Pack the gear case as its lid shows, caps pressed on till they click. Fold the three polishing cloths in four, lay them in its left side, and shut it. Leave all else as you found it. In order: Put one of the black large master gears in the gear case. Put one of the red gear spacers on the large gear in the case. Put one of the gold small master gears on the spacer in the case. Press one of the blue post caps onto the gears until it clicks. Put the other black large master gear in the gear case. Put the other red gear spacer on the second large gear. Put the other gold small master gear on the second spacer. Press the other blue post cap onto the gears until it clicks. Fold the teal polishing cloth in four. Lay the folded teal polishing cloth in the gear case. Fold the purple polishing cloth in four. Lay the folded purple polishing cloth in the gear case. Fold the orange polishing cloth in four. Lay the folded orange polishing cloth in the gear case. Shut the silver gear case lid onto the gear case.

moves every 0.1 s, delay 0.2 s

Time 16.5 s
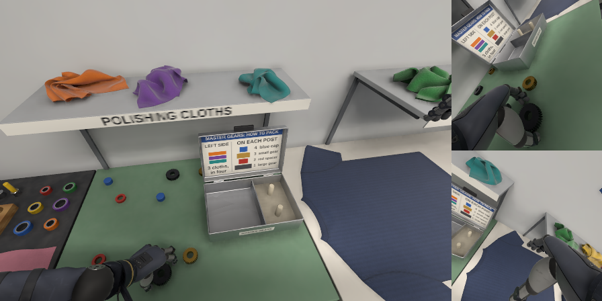C543 R613554326500600500499500600096t515488623i521606624m504606625r487607622l472604602e643549242 L456662296500600500443500418064t515493624i524414625m506413625r490460566l479461560e373576258 E500543

Lt500496500i500505500m500505500
Lt500501500i500505500m500505500
Lt500501500i500505500m500505500
Lt500499500i500501500m501500500
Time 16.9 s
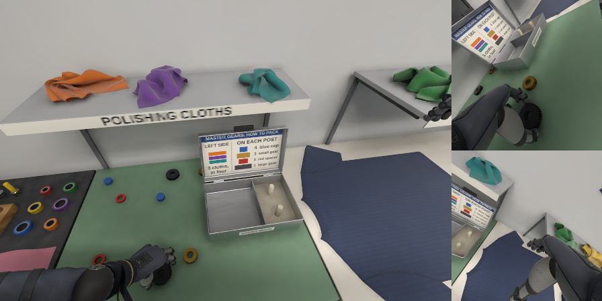C543 R613554326500600500499500600096t515488623i521606624m504606625r487607622l472604602e643549242 L456662296500600500443500418054t515488624i524420625m506420625r490460566l479461560e373576258 E500543

Lt500490500i500502500m500502500r500500499l500500499
Lt501481498i499505499m500505498r500500497l501500497
Lt501477497i499508499m500509498
Lt501480497i499509499m500510498r500500497l501499497
Lt501479497i499511499m500512498r500500497l501500497
Lr500500497
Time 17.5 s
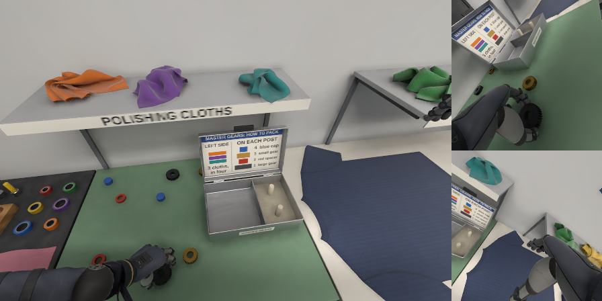C543 R613554326500600500499500600096t515488623i521606624m504606625r487607622l472604602e643549242 L456662296500600500443500418051t515486624i524421625m506420625r490460564l479461558e373576258 E500543

Lr500500497l500500498
Lr500500497l500500498
hold
L500496500r500499497l500499498
